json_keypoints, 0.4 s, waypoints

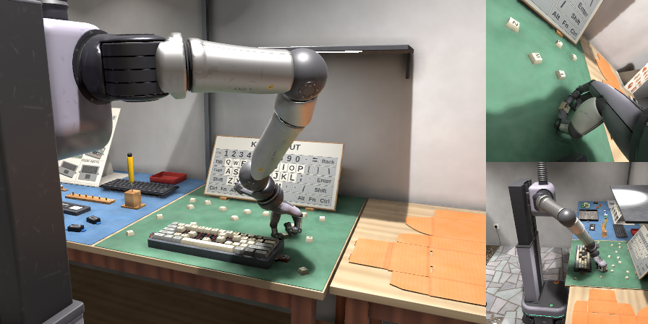R 456 -286 -2, 0 0 -100, 77 -63 0, 6, tips 14 25 90, 15 51 91, 5 36 61, -8 34 54. Base. Camera -497 -587 421, 89 39 -22, 40 -92 -1
{"arm": {"points": [455.9, -286.4, 118.1, 445.6, -277.9, -1.8, 465.9, -294.5, -1.9], "thumb": [14.0, 24.9, 90.2], "index": [15.0, 51.1, 91.2], "middle": [5.5, 36.5, 61.1], "ring": [-8.4, 33.9, 54.2]}, "base": [0.0, 0.0, 0.000]}

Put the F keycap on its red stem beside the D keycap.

{"arm": {"points": [456.0, -286.3, 118.1, 448.1, -279.8, -1.9, 463.6, -292.4, -1.9], "thumb": [15.0, 28.7, 89.4], "index": [16.0, 48.0, 90.7], "middle": [5.5, 36.5, 56.9], "ring": [-8.3, 34.6, 50.3]}, "base": [0.0, 0.2, 0.000]}
